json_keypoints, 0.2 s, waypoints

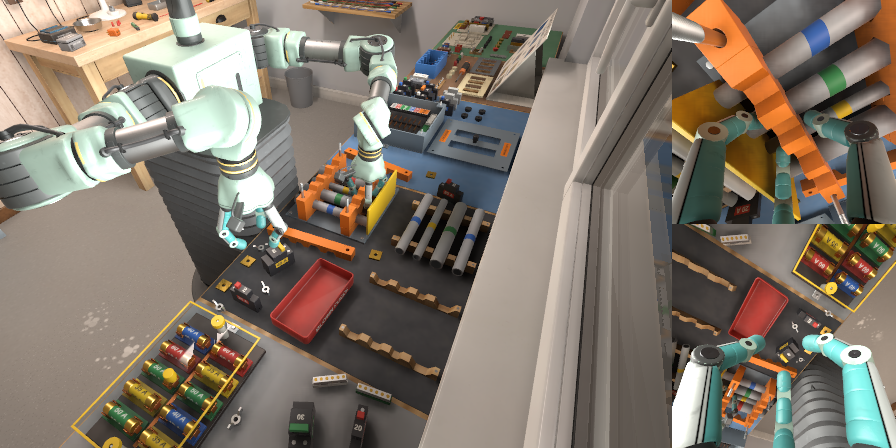R 449 -337 1011, 0 0 -100, -100 0 0, 50, tips 0 -33 147, 28 16 147, -29 17 147. L 486 58 817, -7 6 -100, -100 1 7, 47, tips 0 34 147, 26 -16 146, -25 -16 146. Base. Camera 812 -667 1492, -36 61 -70, 88 48 -4
{"right": {"points": [448.2, -336.9, 1130.5, 483.5, -337.0, 1010.7, 413.8, -336.9, 1010.4], "thumb": [0.0, -32.9, 146.7], "index": [28.3, 16.4, 146.6], "middle": [-28.6, 16.6, 146.5]}, "left": {"points": [495.1, 50.5, 936.8, 452.9, 57.9, 819.8, 520.0, 57.5, 814.9], "thumb": [0.0, 34.3, 146.8], "index": [25.9, -16.1, 145.8], "middle": [-25.5, -16.2, 145.9]}, "base": [0.0, 0.0, 0.000]}

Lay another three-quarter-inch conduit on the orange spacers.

{"right": {"points": [448.2, -336.7, 1130.6, 483.7, -336.8, 1010.7, 413.6, -336.7, 1010.5], "thumb": [0.0, -33.4, 147.3], "index": [28.2, 16.4, 146.6]}, "left": {"points": [495.3, 50.1, 937.9, 451.1, 57.6, 821.1, 522.0, 57.2, 815.9], "thumb": [0.0, 33.6, 146.8], "index": [28.9, -16.9, 147.1], "middle": [-28.3, -16.6, 146.9]}, "base": [-0.1, -0.2, 0.000]}
